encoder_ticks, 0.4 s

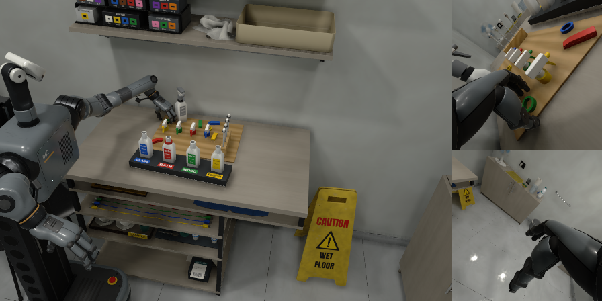R joints -32 78 67 135 92 -89 28, 390 -409 1210, 0 0 -100, 100 0 0, 96, tips 17 -13 122, 29 106 123, 6 107 125, -18 107 121. L joints -8 58 47 46 82 -78 -84, 273 786 845, 10 9 -99, -96 29 -7, 60, tips 17 -9 124, 27 -85 125, 6 -86 124, -13 -40 66. Torso joints 679. Base. Camera 858 -987 2051, -11 79 -61, 99 16 4
1685,2937,2809,3584,3099,1040,2370,96,17,-13,122,29,106,123,6,107,125,-18,107,121,1956,2710,2578,2576,2983,1156,1087,60,17,-9,124,27,-85,125,6,-86,124,-13,-40,66,679,0,0,2048

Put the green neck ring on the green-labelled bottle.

1685,2937,2809,3584,3099,1040,2370,96,17,-13,122,29,106,124,6,107,125,-18,107,121,1958,2711,2577,2573,2982,1157,1085,47,17,-15,124,27,-77,125,6,-77,124,-13,-40,66,679,0,0,2048
